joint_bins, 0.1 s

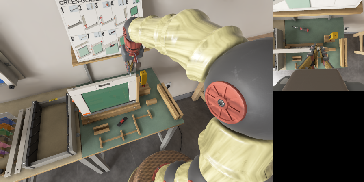R joints -2 -5 14 103 -2 48 3, 582 19 370, 33 -1 -94, 1 -100 1, 8. Torso joints 166. Base. Head -19 52. Camera 47 167 871, 59 -20 -78, -32 -95 0

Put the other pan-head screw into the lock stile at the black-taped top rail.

128 128 130 130 129 124 128 0 128 128 128 128 128 128
